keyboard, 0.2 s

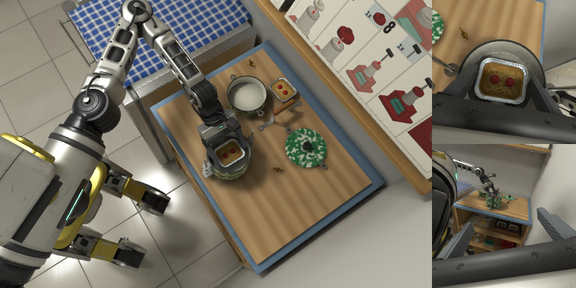R -361 742 -168, 72 14 68, 68 -37 -63, 110. L 37 951 296, 35 76 -54, -84 0 -54, 88. Base. Camera 1055, 0 95 32, 100 0 0

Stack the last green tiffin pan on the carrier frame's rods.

L> a1 r9
